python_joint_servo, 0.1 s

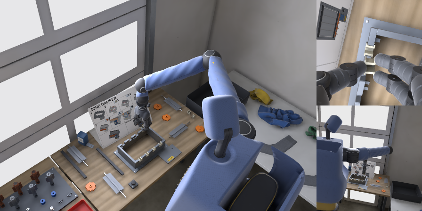R joints 91 48 -112 103 -69 -4 -40, 724 -331 125, -1 0 -100, -100 -6 1, 11, tips 0 -16 176, 15 18 177, -15 18 177. Torso joints 899. Base. Camera -164 689 1736, 42 -55 -72, -76 -64 5
arm.servo_j([1.583, 0.845, -1.958, 1.792, -1.205, -0.074, -0.696])
arm.gripper.move(0.011)
arm.move_thumb(0.000, -0.016, 0.176)
arm.move_index(0.015, 0.018, 0.177)
arm.move_middle(-0.015, 0.018, 0.177)
torso.move(0.899)
base.move(0.000, 0.000, 0.000)

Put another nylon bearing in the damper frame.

arm.servo_j([1.555, 0.794, -1.931, 1.778, -1.214, -0.086, -0.537])
arm.gripper.move(0.000)
arm.move_thumb(0.000, -0.006, 0.172)
arm.move_index(0.015, 0.010, 0.175)
arm.move_middle(-0.015, 0.010, 0.175)
